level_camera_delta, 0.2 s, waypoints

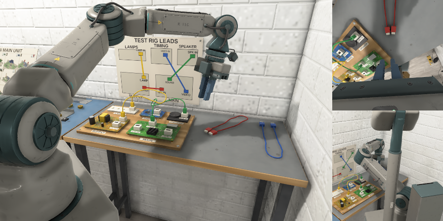R 130 245 687, -21 97 -6, 61 8 -79, 14. Base. Camera 1204, 0 40 92, 100 1 0

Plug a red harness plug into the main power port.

R526531492491514499500 B500500500
